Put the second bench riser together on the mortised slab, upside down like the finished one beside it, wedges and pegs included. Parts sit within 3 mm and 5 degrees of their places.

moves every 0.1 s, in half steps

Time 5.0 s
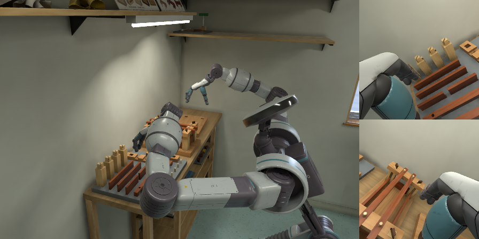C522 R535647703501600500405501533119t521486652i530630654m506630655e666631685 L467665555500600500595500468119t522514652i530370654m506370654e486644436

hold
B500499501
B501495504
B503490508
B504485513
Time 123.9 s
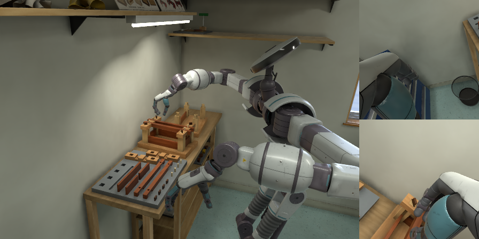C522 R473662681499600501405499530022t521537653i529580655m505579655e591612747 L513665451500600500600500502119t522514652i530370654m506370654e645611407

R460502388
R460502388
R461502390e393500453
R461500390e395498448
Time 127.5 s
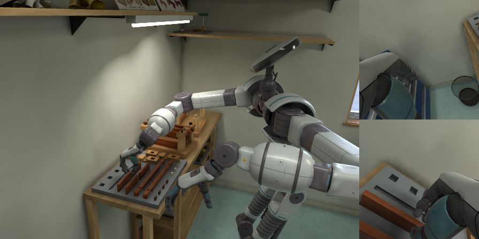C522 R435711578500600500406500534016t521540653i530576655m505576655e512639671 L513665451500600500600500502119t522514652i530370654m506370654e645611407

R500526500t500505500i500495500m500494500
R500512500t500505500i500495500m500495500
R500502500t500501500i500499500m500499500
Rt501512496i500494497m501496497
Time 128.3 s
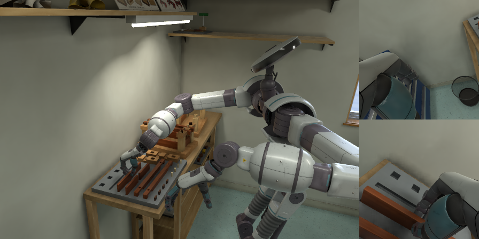C522 R435714578500600500406500534006t521546653i529572654m505572654e512641671 L513665451500600500600500502119t522514652i530370654m506370654e645611407

Rt503525490
R500496500t503524490
R500484500e496484500
R500470500
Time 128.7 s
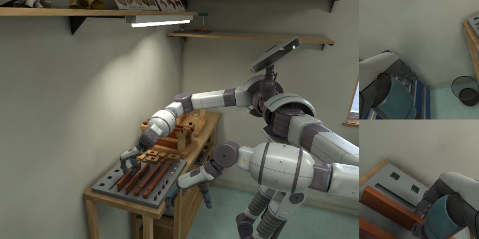C522 R435712578500600500406500534006t521546652i529572654m505572655e512640671 L513665451500600500600500502119t522514652i530370654m506370654e645611407

R500462500
R502466499t503523491i500485494m501491496
R500478500
hold
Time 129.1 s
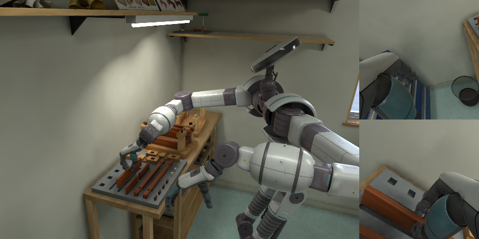C522 R435707578500600500406500534006t521546652i529572654m505572654e511636672 L513665451500600500600500502119t522514652i530370654m506370654e645611407

hold
hold
R500498500
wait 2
R501496502
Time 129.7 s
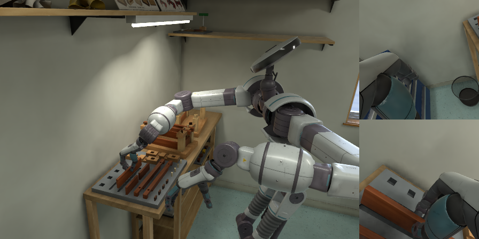C522 R435707578500600500406500534006t521546652i529572654m505572654e511636672 L513665451500600500600500502119t522514652i530370654m506370654e645611407

hold
R500498500
hold
hold
R519474535
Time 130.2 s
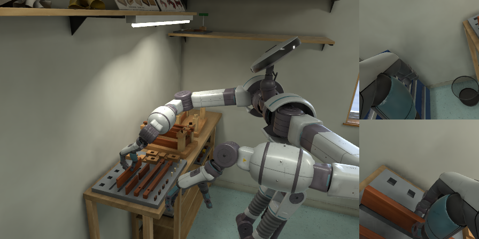C522 R435706578500600500406500534006t521546652i529572654m505572654e511636672 L513665451500600500600500502119t522514652i530370654m506370654e645611407

R538448570499500498500e526468578
R549432594498500496500e538456599
R551434593498498496500e543460595
R549434589498498496500e549464592
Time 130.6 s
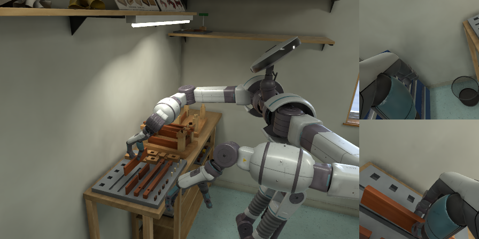C522 R444695594501600499406501534006t521546652i529572654m505572654e518629690 L513665451500600500600500502119t522514652i530370654m506370654e645611407

R549436588500498496500e553464588
R549434588e557464586
R548432590500500496500e562462583
R550438591499500494500e566466582
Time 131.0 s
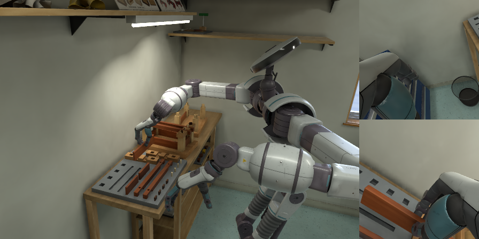C522 R454682612503600499406503533006t521546652i529572654m505572654e530622707 L513665450500600500600500502119t522514652i530370654m506370654e645611407

R551438593497498495500t502522491e574466580
R553452597e583474580
R552458599498498496500e591478579
R555474602500500496500e595482574
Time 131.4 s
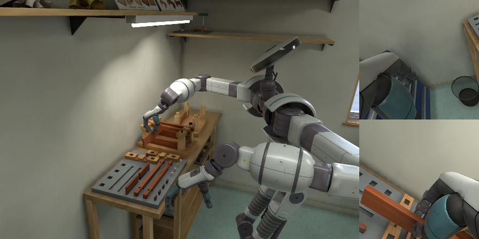C522 R465671631505600497405505532006t521545652i529572654m505572654e546617724 L513665451500600500600500502119t522514652i530370654m506370654e645611407

R556488604499500494500t502524491i500484494m501490495e601488572
R557494606e607492566
R557496606497498495500e613492561
R555498607e616490553
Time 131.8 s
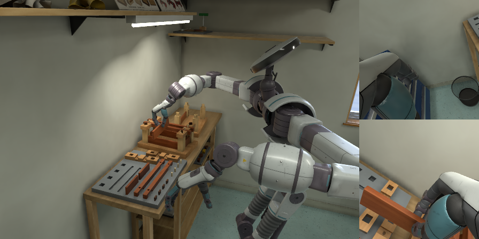C522 R476670653508600497406508532006t521545652i530572654m506572654e569615738 L513665451500600500600500502119t522514652i530370654m506370654e645611407

R556502604498498496500
R556500604498498496500
R556500604499500494500
R555500607500500496500
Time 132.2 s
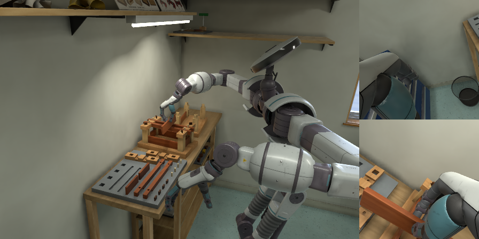C522 R488670674511599495405512531006t521545652i530571654m506571654e593613747 L513665451500600500600500502119t522514652i530370654m506370654e645611407

R555500605498500496500
R557500606498498496500
R557498606498498496500
R557498606500500496500e608492504
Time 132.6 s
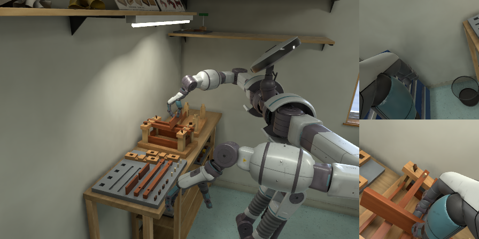C522 R500670696513599494405514529006t521545652i530571654m506571654e618610750 L513665451500600500600500502119t522514652i530370654m506370654e645611407

R556500604500500496500e598494497
R555500602498500496500e597496494
R555500607498500496500e591492490
R557500606500498496500e585494488
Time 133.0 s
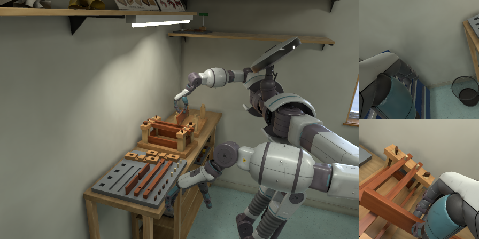C522 R511670717516599493406517529006t521545652i530571654m506571654e638609749 L513665451500600500600500502119t522514652i530370654m506370654e645611407

R557498606500498496500e575494486
R556498604e568496485
R556500604500500496500e564496485
R555500605e555496485
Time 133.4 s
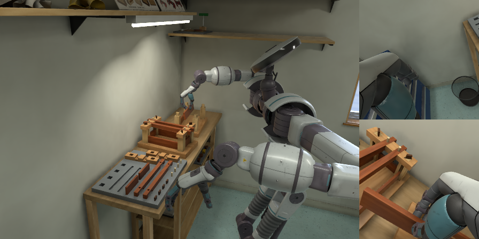C522 R522670736518598493406519528006t521545652i530571654m506571654e652608746 L513665451500600500600500502119t522514652i530370654m506370654e645611407

R555502605500500496500e549498486
R556498604e542498486
R556498604500498496500e532500489
R556500604e524500491
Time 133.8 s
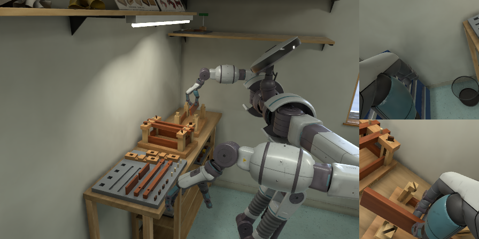C522 R535670761520598493406522527006t521545652i530571654m506571654e661608743 L513665451500600500600500502119t522514652i530370654m506370654e645611407

R555502600498498496500e521502492
R549510588e515502495
R537518569501500497500e510502497
R521518539
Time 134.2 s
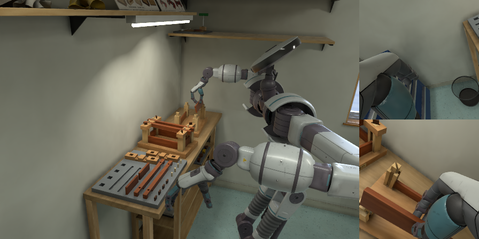C522 R545672779522597492406524526006t521545652i530571654m506571654e664608742 L513665451500600500600500502119t522514652i530370654m506370654e645611407

R507510514
R500504500
Rt504524491i499485494m500491496
hold
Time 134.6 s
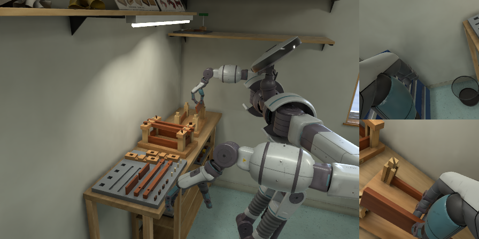C522 R546674780523597492406524526006t521545652i530571654m506571654e664608742 L513665451500600500600500502119t522514652i530370654m506370654e645611407

hold
R496500502
R493498503499502498500
R492498502
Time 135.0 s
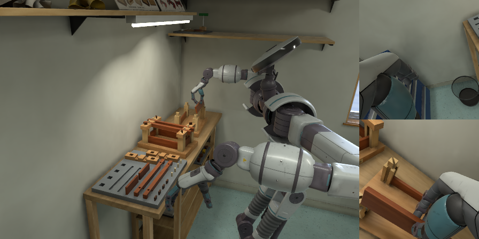C522 R545674781523597492407524527006t521545652i530571654m505571654e663608742 L513665451500600500600500502119t522514652i530370654m506370654e645611407

hold
hold
hold
R500504500498498501500
